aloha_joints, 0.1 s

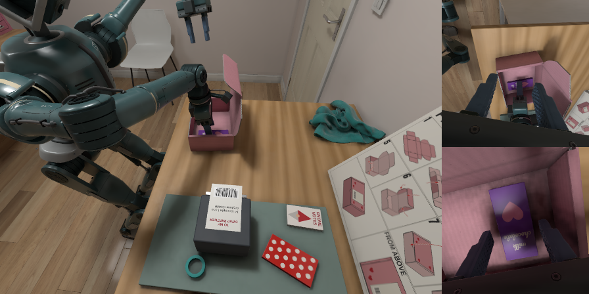R joints 106 20 -107 94 -85 74 -114, 492 -43 38, 18 2 -98, 11 -99 0, 63. L joints 140 56 -113 104 -54 82 -58, 430 216 244, 17 -32 -93, 95 -19 24, 48. Torso joints 309. Base. Camera 589 -575 539, -8 67 -74, 100 10 -2
[2.435, 0.985, -1.968, 1.813, -0.943, 1.435, -1.008, 0.44, 1.851, 0.353, -1.867, 1.648, -1.488, 1.286, -1.984, 0.57, 0.309, 0.000, 0.000, 0.000]

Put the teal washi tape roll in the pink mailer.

[2.435, 0.985, -1.968, 1.813, -0.943, 1.435, -1.008, 0.44, 1.944, 0.380, -1.833, 1.687, -1.406, 1.347, -1.984, 0.57, 0.309, 0.000, 0.000, 0.000]
